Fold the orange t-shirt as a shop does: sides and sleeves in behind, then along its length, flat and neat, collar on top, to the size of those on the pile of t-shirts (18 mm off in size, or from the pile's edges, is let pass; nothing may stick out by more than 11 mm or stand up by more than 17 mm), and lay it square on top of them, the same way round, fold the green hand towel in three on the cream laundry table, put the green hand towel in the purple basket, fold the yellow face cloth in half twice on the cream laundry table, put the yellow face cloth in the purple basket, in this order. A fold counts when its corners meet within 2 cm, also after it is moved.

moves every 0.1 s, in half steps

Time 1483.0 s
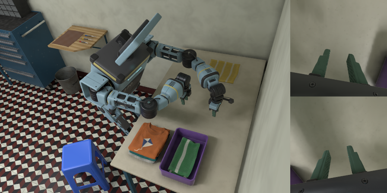C545 R526814536503600504554495584036e470759478 L572814504503600504446505416037e538750571

B499526504
B498528504
B498530504
L500500500 B498532505
B498534506
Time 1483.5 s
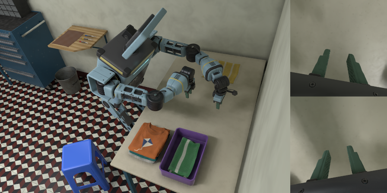C545 R534814551503600504553495585036e480759492 L582814520503600504448505415037e546750586

B498536506
B498537506
B498538506
B498539506
B498539506
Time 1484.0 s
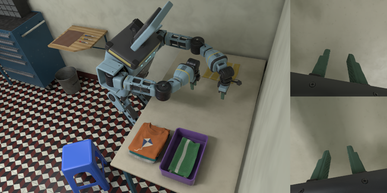C545 R546814571503600504551495586036e492759511 L594814541503600504450505414037e556750606

B498539506
B498538506
B498537506
B498537506
B498536505
